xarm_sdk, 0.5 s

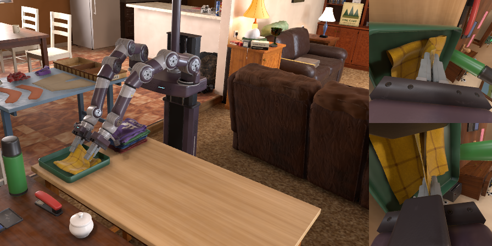R 679 -62 846, 72 7 -69, 69 -1 72, 7. L 687 58 852, 72 -9 -69, 69 -1 72, 7. Base. Camera 1645 1269 1711, -75 -52 -40, -58 81 5
right.set_servo_cartesian([679.2, -62.1, 845.8, 133.8, -3.1, 92.4])
right.set_gripper_position(60)
left.set_servo_cartesian([687.3, 57.9, 852.3, 133.5, 3.0, 85.9])
left.set_gripper_position(62)
base.move(0.0, 0.0, 0.0)

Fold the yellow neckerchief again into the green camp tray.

right.set_servo_cartesian([663.1, -61.9, 832.2, 135.7, -3.1, 92.3])
right.set_gripper_position(38)
left.set_servo_cartesian([670.8, 57.8, 838.1, 135.5, 2.8, 86.0])
left.set_gripper_position(61)
base.move(0.0, -0.1, 0.0)
